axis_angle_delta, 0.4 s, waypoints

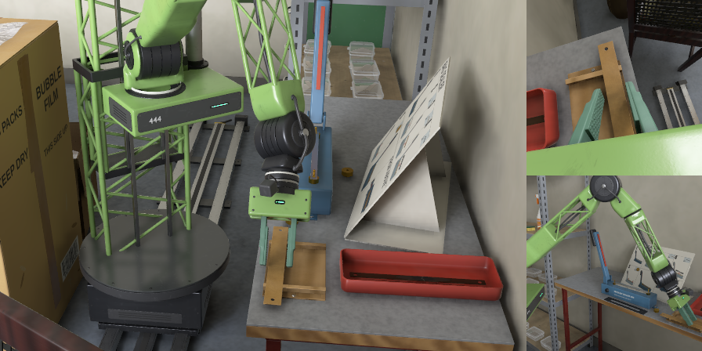R 958 -212 24, 50 -41 -77, -63 -77 0, 37. Base. Camera 1802 -841 757, -72 51 -46, 57 82 2

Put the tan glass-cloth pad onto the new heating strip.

position: 0.0 0.1 -1.2; rotation: 0.13 -0.99 -0.07 0.1
